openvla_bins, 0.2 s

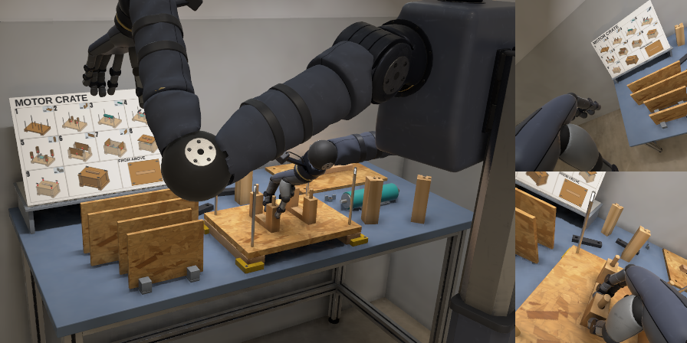R 42 102 1543, -29 93 23, -47 -35 81, 27, tips 15 23 124, 24 65 126, 6 65 126, -10 43 56, -22 42 51. L -236 -136 1032, -4 94 35, 69 28 -66, 96, tips 15 12 123, 21 -106 124, 4 -106 125, -13 -107 122, -28 -104 102. Base. Camera 737, 4 -94 -35

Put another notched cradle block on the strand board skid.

128 128 128 128 128 128 78 127 121 129 128 132 129 128 132 129 128 128 128 128 128 128 128 128 128 128 128 128 255 128 128 128 128 128 128 128 128 128 128 128 128 128 128 128 128 128 128
